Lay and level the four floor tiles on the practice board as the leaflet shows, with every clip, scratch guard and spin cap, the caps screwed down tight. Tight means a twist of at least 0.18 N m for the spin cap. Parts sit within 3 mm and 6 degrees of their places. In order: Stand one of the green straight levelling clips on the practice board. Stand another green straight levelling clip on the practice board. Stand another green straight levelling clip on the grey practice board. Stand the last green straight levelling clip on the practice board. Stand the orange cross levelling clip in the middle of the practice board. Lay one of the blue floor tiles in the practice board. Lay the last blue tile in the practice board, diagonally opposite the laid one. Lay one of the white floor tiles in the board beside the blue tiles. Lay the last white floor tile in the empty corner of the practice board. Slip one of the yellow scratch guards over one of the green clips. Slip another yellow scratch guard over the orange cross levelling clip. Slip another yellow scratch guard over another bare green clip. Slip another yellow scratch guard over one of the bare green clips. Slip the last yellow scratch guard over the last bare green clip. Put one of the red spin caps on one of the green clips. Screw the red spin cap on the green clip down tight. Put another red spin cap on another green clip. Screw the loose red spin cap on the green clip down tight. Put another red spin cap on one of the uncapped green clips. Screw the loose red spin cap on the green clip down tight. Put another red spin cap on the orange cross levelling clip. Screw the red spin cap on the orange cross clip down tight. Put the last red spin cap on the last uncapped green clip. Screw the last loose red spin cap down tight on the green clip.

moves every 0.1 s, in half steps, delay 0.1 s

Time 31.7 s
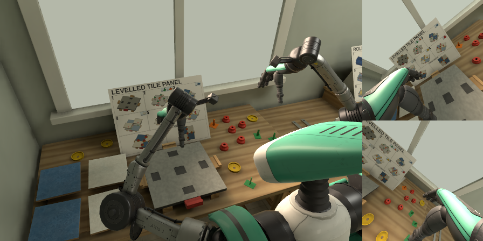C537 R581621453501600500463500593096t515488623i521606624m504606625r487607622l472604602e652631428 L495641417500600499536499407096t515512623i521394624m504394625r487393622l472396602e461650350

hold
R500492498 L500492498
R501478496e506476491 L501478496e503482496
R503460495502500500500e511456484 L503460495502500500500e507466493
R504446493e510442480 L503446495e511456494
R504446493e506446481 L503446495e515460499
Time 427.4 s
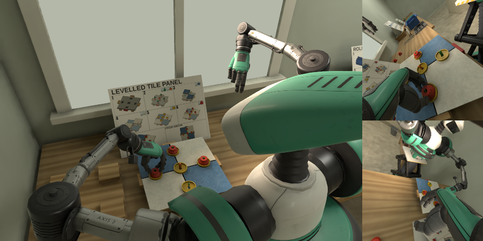C537 R561632483500600500471500404042t515518624i523575625m506575625r490540566l478539559e605590437 L475680413500600501405500467018t515471624i524435626m505442623r490457556l478458551e438616327

L502504492498538500500
L500504490t498475491m500506498
Lt503476492i498521493
Lt506477492i498522492
L498502489496504501500
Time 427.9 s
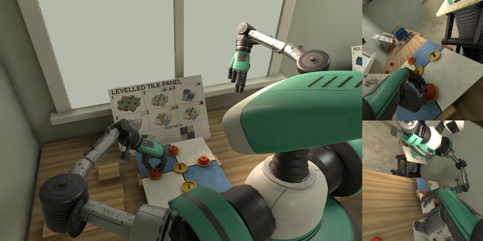C537 R561632483500600500471500404042t515518624i523575625m506575625r490540566l478539559e605590437 L476681413501600501402501483012t510468623i525436626m505445623r490457556l478458551e439617331

L500502490496516501500
L500502492498532502500t508478492i495521492
L500502492498546502500
L498502489498550502500t507477492i496519493m501501500
L498502489498536502500
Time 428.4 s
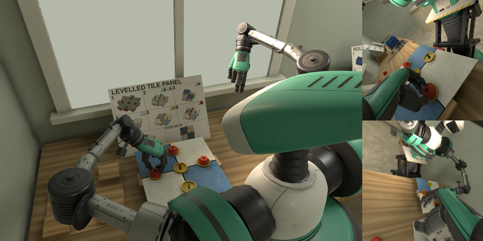C537 R561632483500600500471500404042t515518624i523575625m506575625r490540566l478539559e605590437 L476680413501600500400501510013t514469624i523434626m505447622r490457556l478458551e442618338

hold
Li498521493m500499501
hold
L499498496500500500500
hold
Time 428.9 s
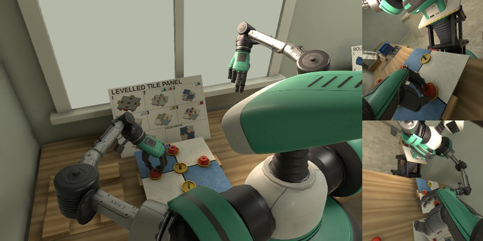C537 R561632483500600500471500404042t515518624i523575625m506575625r490540566l478539559e605590437 L476680414501600500401501515013t516469624i523434626m506447623r490457556l478458551e443618340

Lt502477491i498525491
hold
L500498498500500500500i498523492
Li497521492
Lt502478492i497523492m500505496
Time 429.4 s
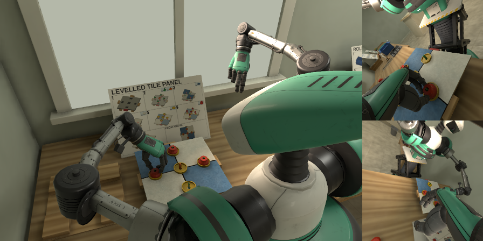C537 R561632483500600500471500404042t515518624i523575625m506575625r490540566l478539559e605590437 L476680414501600501401501514008t512464622i524435626m506447623r490457556l478458551e443618340

Li497524491m499507496
hold
Lt508483494i496524491m500503499
hold
hold
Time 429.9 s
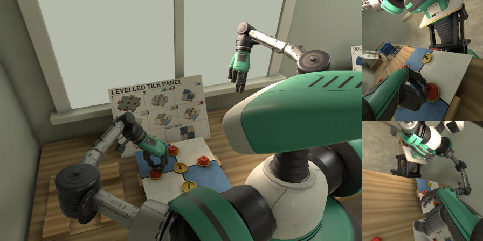C537 R561632483500600500471500404042t515518624i523575625m506575625r490540566l478539559e605590437 L477680415501600501401501515004t512463622i527437626m506452620r490457556l478458551e443618340

L493502486497496504500t506487496i495518494
L491504482497486504500t502495499i498506499m500501500
L489502482498476502500t501500500i500499500m500499500
L491498484498468500500t502501500m500498500
L495480487498470500500t503502500i501499499m500498500
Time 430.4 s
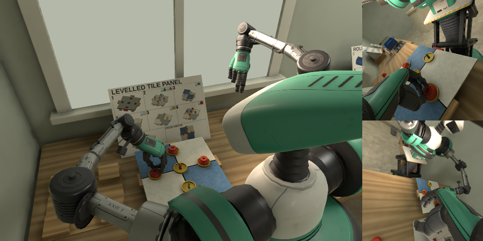C537 R561632483500600500471500404042t515518624i523575625m506575625r490540566l478539559e605590437 L476680413500600500400500499007t507465622i527434627m506450621r490457556l478458551e441618335

L496458489498476500500t504503500i500499499m500498500
L498438489498486500500t505506500i499497499m500493500r500501501l500501501e493472482
L501434494t503513501i498492499m500483502r500501502l500500503e498470491
L502458498t503514502i498491500m500480504r500502506l500501503e500480498
L502486502500500500500i498494500m500485503r500501504l501502506
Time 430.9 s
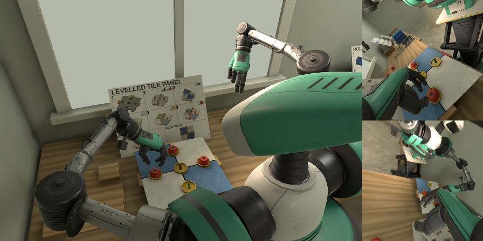C537 R561631482500600500471500404042t515518624i523575625m506575625r490540566l478539559e605590437 L475668411500600500401500487032t513477623i525427625m506433624r490458559l478458553e439613331

Lm500492501r500501507l501502503
Li499500500r500501505l500500503
R503498495 Lr500501503l500500502
R515500476 Lt501500500r500500502
R527502454e577500491 Lr500500501
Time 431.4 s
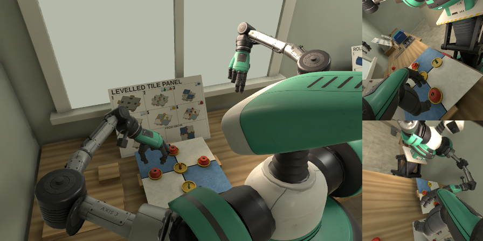C537 R562632481500600500471500404042t515518624i523575625m506575625r490540566l478539559e608589436 L475668412500600499401500487042t514482624i524425626m506425625r490460565l478460558e439613331

R542504431e606504480 Ll500500501
R552504414
R554504405 Ll501501501
R554504403
R554506405496500499500
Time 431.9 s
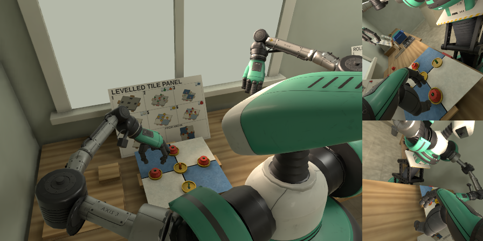C537 R575633459500600502471501404042t515518624i523575625m506575625r490540566l478539559e637594428 L476668412500600499401500487042t515482624i524425626m506425625r490460566l479461560e439613331

R553506409
R546504422
R536502440
R521502467
R506500489
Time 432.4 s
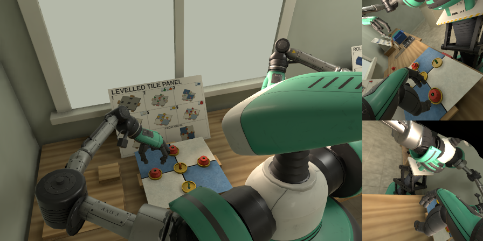C537 R585634442500600501471501404042t515518624i523575625m506575625r490540566l478539559e652606419 L476668412500600499401500487042t515482624i524425626m506425625r490460566l479461560e439613331

R500500498
hold
hold
R498498500500500502500
R488496500499500506500
R472492496498502510500
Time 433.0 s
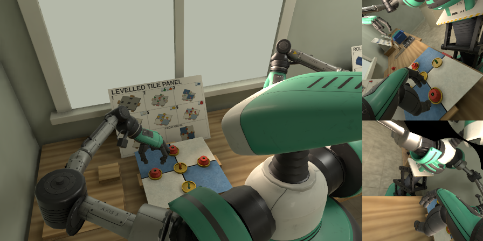C537 R585634441499600500471500404042t515518624i523575625m506575625r490540566l478539559e652606419 L476668412500600499401500487042t515482624i524425626m506425625r490460566l479461560e439613331

R458488494497504516500
R444482493494506519500
R432474493493508525500
R418468492492510529500
R406460489489514535500
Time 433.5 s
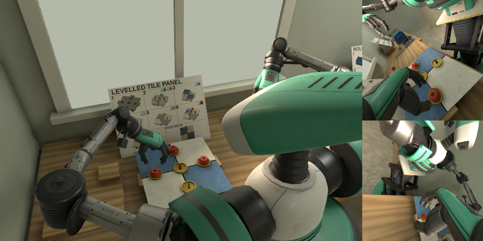C537 R570629440483598496467490406042t515518624i523575625m506575625r490540566l478539559e649602422 L476668412500600499401500487042t515482624i524425626m506425625r490460566l479461560e439613331

R396450489486516538500e477474512
R387440492486520540500e475470511
R381432495484524542500e471470513
R376426500480530541500e467468512
R372420507478536540500e465468511
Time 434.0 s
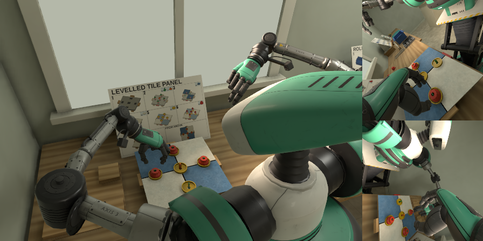C537 R540614437451586489459466416042t515518624i523575625m506575625r490540566l478539559e641594426 L476668412500600499401500487042t515482624i524425626m506425625r490460566l479461560e439613331

R372416517476540540500e463470511
R376416526472544537500e459468510
R380422537471550533500e455468509
R386430549470554529500e454468507
R396444559469558522500e452470507
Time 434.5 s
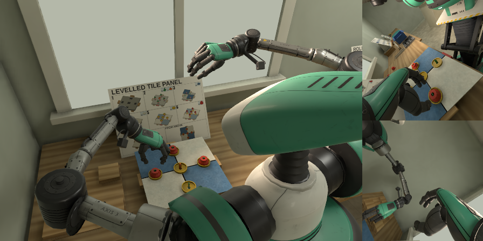C537 R506593443424565496447434447042t515518624i523575625m506575625r490540566l478539559e628585428 L476668412500600499401500487042t515482624i524425626m506425625r490460566l479461560e439613331

R407460569466562516500e450470504
R418480573466564507500e449472502
R431502572467564500500e445474501
R443522570467564493500e445478499
R459540563468564487500e445478497
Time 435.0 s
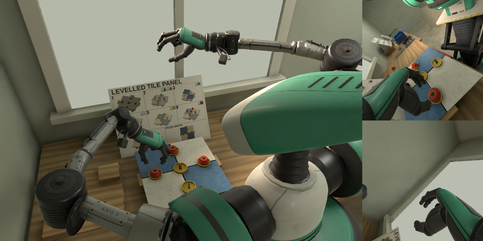C537 R484587462424563519437423502042t515518624i523575625m506575625r490540566l478539559e614576428 L476668412500600499401500487042t515482624i524425626m506425625r490460566l479461560e439613331

R475558552467562479500e446482495
R490566539469560473500e446482493
R503578525469556469500e447484491
R518578520467556471500e447486491
R531578518460560476500
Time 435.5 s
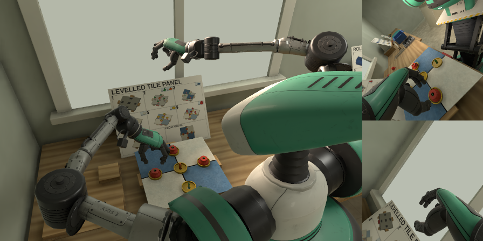C537 R481605473454583531437445556042t515518624i523575625m506575625r490540566l478539559e600572426 L476668412500600499401500487042t515482624i524425626m506425625r490460566l479461560e439613331

R540572512460560478500
R545564501463556480500
R545558491467550481500e467494491
R544550486471544480500e465492489
R538540481475540481500
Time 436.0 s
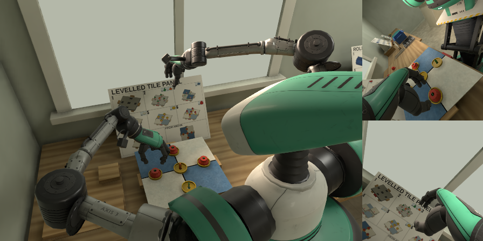C537 R492623474483597515468480592042t515518624i523575625m506575625r490540566l478539559e591570424 L476668412500600499401500487042t515482624i524425626m506425625r490460566l479461560e439613331

R535534478479534484500
R529526479482528486500
R524518482486520487500
R517512487490514490500
R510508492493508495500
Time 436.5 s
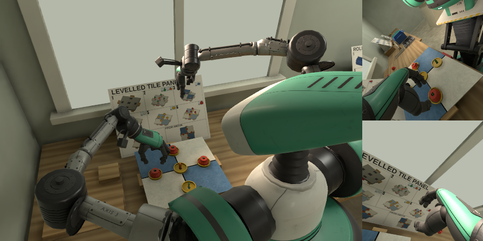C537 R501631469498600502491498600042t515518624i523575625m506575625r490540566l478539559e587571424 L476668412500600499401500487042t515482624i524425626m506425625r490460566l479461560e439613331

R505502497496504497500
R502500498
hold
hold
R513508505500492500500 L483496484
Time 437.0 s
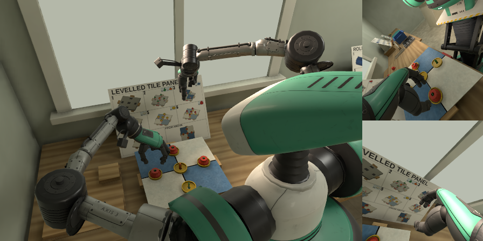C537 R502632468500600500494500600042t515518624i523575625m506575625r490540566l478539559e587571424 L476668412500600499401500487042t515482624i524425626m506425625r490460566l479461560e439613331

R526518511500482500500e544518523 L464492468
R541526518500472500500e569532534 L444488452
R551532522500466500500e582546539 L434486442
R554534525502462500500 L425484434
R554536525500462500500 L423484434
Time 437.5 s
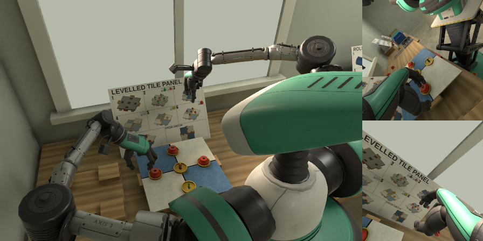C537 R512638473500600500469500595042t515518624i523575625m506575625r490540566l478539559e603579431 L461665400500600500401500487042t515482624i524425626m506425625r490460566l479461560e436613318

R554536525500462500500 L424486432e495496442
R554538525500462500500e579556514 L427486435
R554536525500462500500 L439486447
R558540526498462500500 L455494460
R554532525500462502500 L473492480500500502500
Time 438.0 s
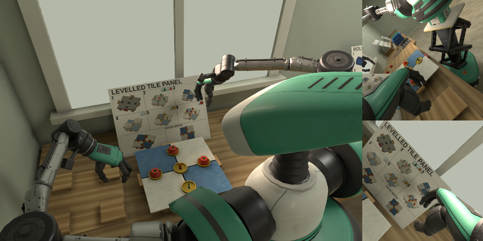C537 R526648479500600500438500579042t515518624i523575625m506575625r490540566l478539559e623592434 L444662385501600500401501487042t515482624i524425626m506425625r490460566l479461560e435613305

R554536525500462500500 L491498492
R554536525500462500500
R556536525500462500500
R556536525500462500500
R555536523500462500500
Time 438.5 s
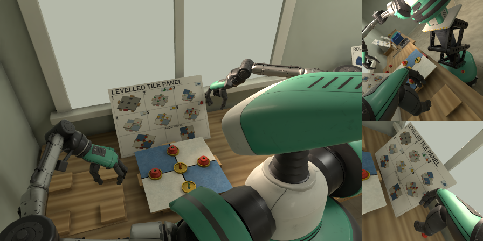C537 R540657486500600500415500553042t515518624i523575625m506575625r490540566l478539559e634603432 L443662384500600500401500487042t515482624i524425626m506425625r490460566l479461560e435613304

R555536523500460500500
R554536525500460500500
R554536525500462500500e508518500
R554534525500462500500e497514504
R555534523500460500500
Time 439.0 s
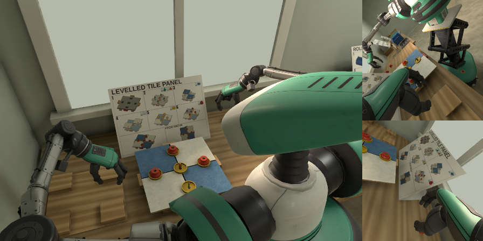C537 R554667492500600500402500521042t515518624i523575625m506575625r490540566l478539559e638609431 L443662384500600500401500487042t515482624i524425626m506425625r490460566l479461560e435613304

R553536523500460500500
R552536525502462500500
R554536525502462500500
R555536523500462500500
R551534522500462498500
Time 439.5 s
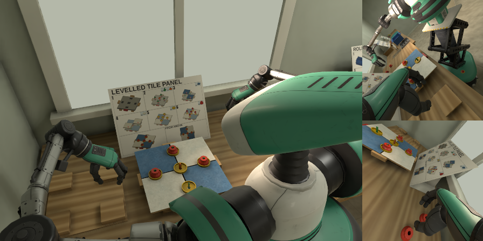C537 R569677499499600500401499486042t515518624i523575625m506575625r490540566l478539559e633614435 L443662384500600500401500487042t515482624i524425626m506425625r490460566l479461560e435613304

R543528521500468498500
R534520515500476500500
R519512508500486500500
hold
hold
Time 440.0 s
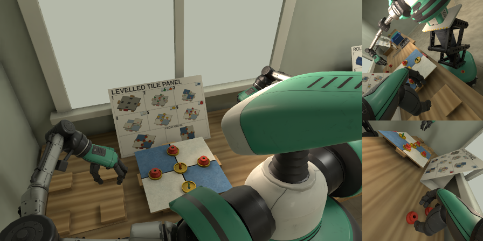C537 R576681502499600500405499468042t515518624i523575625m506575625r490540566l478539559e626618438 L443662384500600500401500487042t515482624i524425626m506425625r490460566l479461560e435613304

hold
R500516502500500498500
R497534504
R497544505500500498500e481510502
R497544504
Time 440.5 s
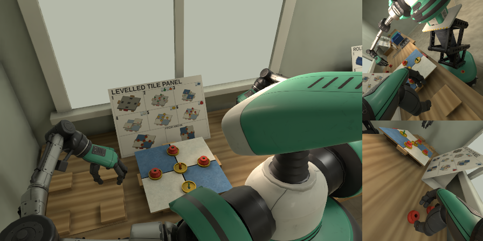C537 R575687503500600500405500468042t515518624i523575625m506575625r490540566l478539559e623620438 L443662384500600500401500487042t515482624i524425626m506425625r490460566l479461560e435613304

R500538502502500498500
R500534500
R500520500
hold
hold
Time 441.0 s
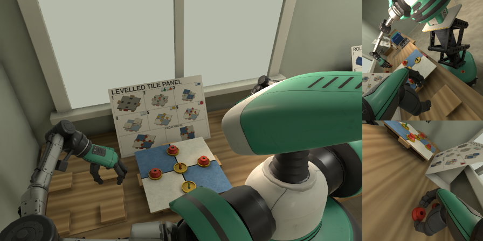C537 R575694503501600501405501468042t515518624i523575625m506575625r490540566l478539559e621623439 L443662384500600500401500487042t515482624i524425626m506425625r490460566l479461560e435613304

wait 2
Rt500503500i500498500m500497500
Rt500505500i500496500m500495500
Rt500505500
Rt500505500i500496500m500495500
Rt500504500i500496500m500495500
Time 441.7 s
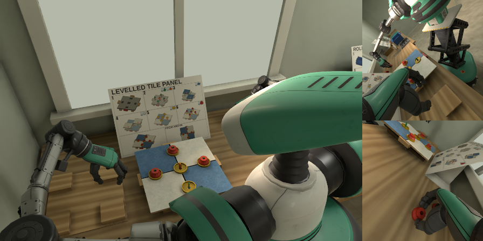C537 R575694503501600501405501468032t515524624i523571625m506570625r490540566l478539559e621622439 L443662384500600500401500487042t515482624i524425626m506425625r490460566l479461560e435613304

Rt500504500i501496500m500495500
Rt500504500i500496500m500495500
Rt500502500i500496500m500499500
Rt500500499i500496501
Ri500496500m500500499
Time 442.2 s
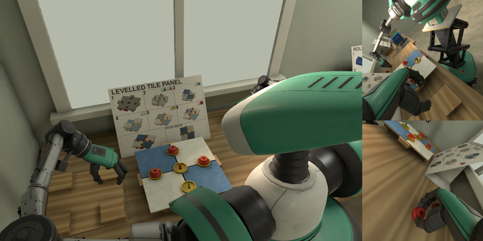C537 R575694503501600501405501468025t515526625i524566626m506567626r490540566l478539559e621622439 L443662384500600500401500487042t515482624i524425626m506425625r490460566l479461560e435613304

Rt500505499i500500499m500498499
Rt501510499i500499499m500496499r500500499l500500499
Rt501511498r500500497l501500497
Ri499497499m500495498
Rt500508498i499496499m500494498r500500497
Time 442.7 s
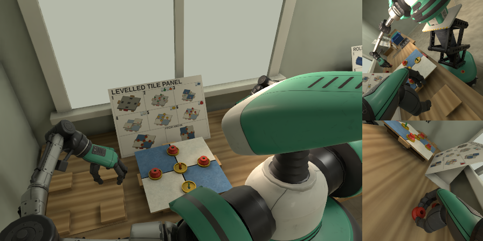C537 R575694503501600501405501468023t515528624i524566625m506567626r490540564l479539557e621622439 L443662384500600500401500487042t515482624i524425626m506425625r490460566l479461560e435613304

Rm500493498r500500497l501500498
R500496498l500500498
R500474498r500500497l500500498
R498448498t500509498r500500497l500500498
R488424487500492500500l500501498
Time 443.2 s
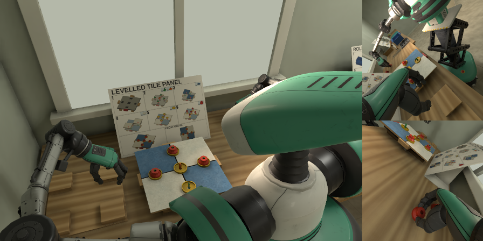C537 R575689503501600501405501468023t515528624i524565625m506566626r490540560l479540554e623620438 L443662384500600500401500487042t515482624i524425626m506425625r490460566l479461560e435613304

R477412473498482500500i499496499r500501498l500501498
R463416460498472500500t501510498r500501498l500501498
R456426453498464500500t501511497i499495498m500493497
R451434447498462500500r499501499l500501499
R451440447500462500500i500495499e487474504
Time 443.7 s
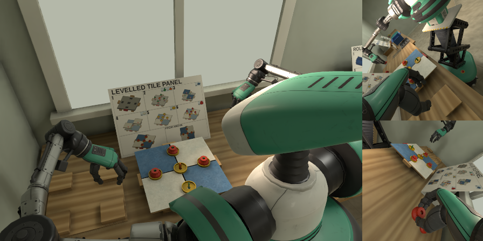C537 R566669493501600501416501445023t515528624i523565625m506566625r490541557l478541551e624613438 L443662384500600500401500487042t515482624i524425626m506425625r490460566l479461560e435613304

R451450447500462502500r499501499e483476505
R452458446498462502500e476480507
R452470446498462500500
R451480447498462500500r500501499
R453490448498464500500
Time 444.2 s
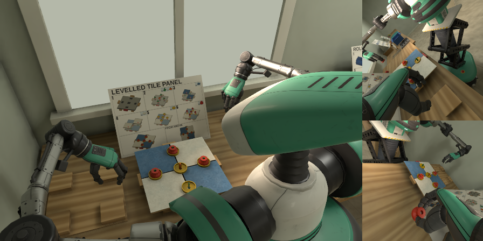C537 R553659479500600501440501420023t515528624i524565625m506566625r490542556l478542551e619608439 L443662384500600500401500487042t515482624i524425626m506425625r490460566l479461560e435613304

R451494447500462500500
R451498447500462500500e464492507
R451500447498462500500e462494505
R451500447498464500500e458494506
R453500448500462500500e458494504
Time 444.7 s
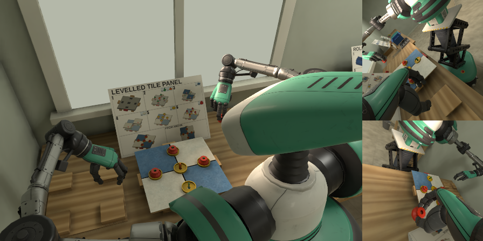C537 R541658465500600500471500404023t515528624i524565625m506566625r490542556l478542551e610607441 L443662384500600500401500487042t515482624i524425626m506425625r490460566l479461560e435613304

R453498448500462502500e456494504
R453498448498464502500
R451500447498464500500
R451500447500462500500
R451500447500462500500
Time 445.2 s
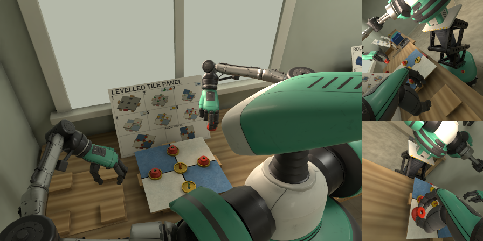C537 R528658451500600500505500400023t515528624i524565625m506566625r490542556l478542551e597606441 L443662384500600500401500487042t515482624i524425626m506425625r490460566l479461560e435613304

R453500448500462500500e440494494
R453504448500462500500e441492490
R451508447500464500500
R451516447500464500500
R451520447500462500500
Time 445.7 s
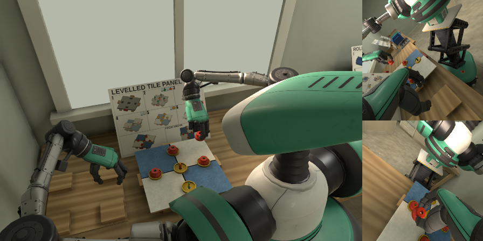C537 R516660437500600500538500408023t515528624i524565625m506566625r490542556l478542551e581606439 L443662384500600500401500487042t515482624i524425626m506425625r490460566l479461560e435613304

R453526448500462500500
R453532448500464500500e433512477
R453536448500464500500e432512472
R453536448500464500500e431516468
R460530455500468500500e445514469
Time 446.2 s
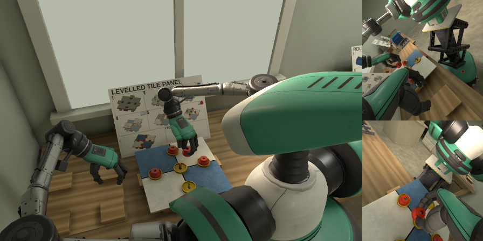C537 R503669423501600499567499426023t515528624i524565625m506566625r490542556l478542551e564610432 L443662384500600500401500487042t515482624i524425626m506425625r490460566l479461560e435613304

R470522467500476500500t500510498m500492497r500501500e456510473
R485514481500488502500
hold
hold
hold
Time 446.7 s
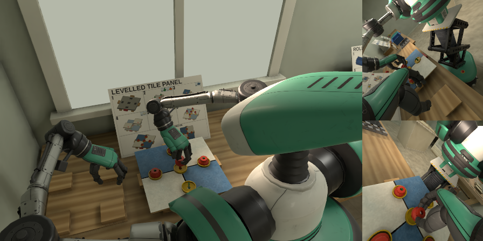C537 R499672419500600499575499434023t515527624i524564625m507566625r490543556l478542551e559612428 L443662384500600500401500487042t515482624i524425626m506425625r490460566l479461560e435613304

R498502500502500500500
R496504499
R498510498502500500500
R500516498
R502518500
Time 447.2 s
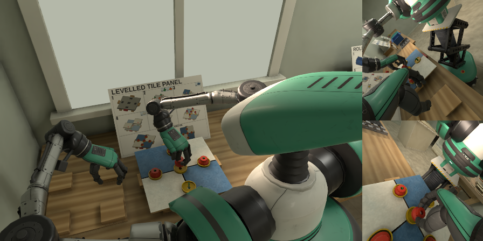C537 R499674419500600501575501434023t515527624i524564625m507566625r490543556l478542551e558613428 L443662384500600500401500487042t515482624i524425626m506425625r490460566l479461560e435613304

R502516500
R500514500
R500510500
R500506500
hold
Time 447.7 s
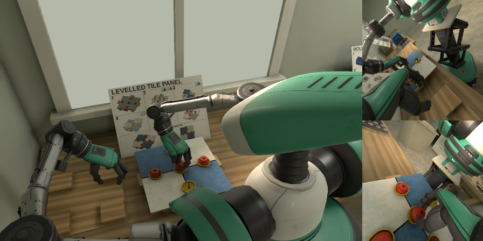C537 R499677419500600500575500434023t515527625i524564625m507566625r490543556l478542551e558614428 L443662384500600500401500487042t515482624i524425626m506425625r490460566l479461560e435613304

R500502500
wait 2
R500502500500544500500t502516495i499495498m499491496e526498515
R498504500500592500500t502517495i499494498m499490496
R500504502500614500500e581500545
R500502502500616500500
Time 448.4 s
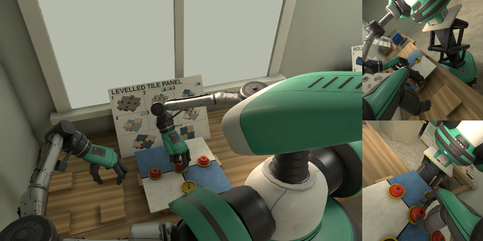C537 R499677419500600501542500409022t516527624i524564625m506566624r490543556l478542551e567614434 L443662384500600500401500487042t515482624i524425626m506425625r490460566l479461560e435613304

R500502502500616500500e600492540
R500504502500616502500
R500504502502616502500e602470522
R501504504500614502500
R501504504500606502500e563444500
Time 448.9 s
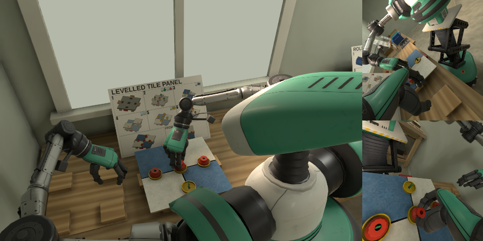C537 R498678419501600501443501418022t517528624i524564625m506566624r490543556l478542551e592609441 L443662384500600500401500487042t515482624i524425626m506425625r490460566l479461560e435613304

R499504504500596502500t499517495
R500502502500578502500e512414480
R500502502500554502500
R499502504500534500500
R498502502500526500500
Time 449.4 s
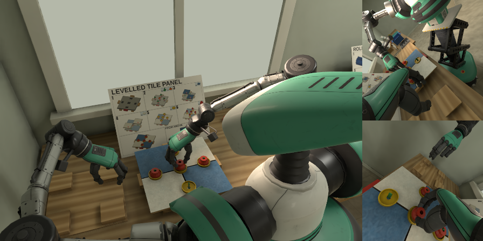C537 R499678419500600499404500472022t516528624i524564625m506566624r490543556l478542551e595591437 L443662383500600500401500487042t515482624i524425626m506425625r490460566l479461560e435613304

R498502502502524498500e471438470
R498500502502524498500e461430460
R497500504500524500500
R497500504500524500500
R499500504500524500500e450440443
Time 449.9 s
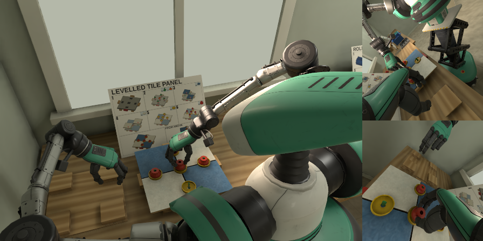C537 R499678419500600499400500493022t516527624i524564625m506565624r490543556l478542551e586575427 L443662384500600500401500487042t515482624i524425626m506425625r490460566l479461560e435613304

R500502502500528498500
R500502502500542498500e519526526
R499502504500558500500
R501502506502568502500
R499502504502580500500e486540522
